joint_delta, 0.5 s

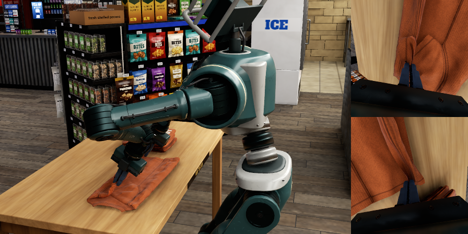R joints 77 51 -114 120 32 -62 3, 435 -196 31, 49 1 -87, 87 -4 49, 2. L joints 84 35 -119 123 -145 71 12, 413 119 49, 50 -1 -87, -86 7 -50, 4. Torso joints 371. Base. Camera -203 1334 688, 30 -91 -29, -95 -30 -2

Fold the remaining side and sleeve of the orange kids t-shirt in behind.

R482501498508446492527498 L468495485497429512532496 B500500500
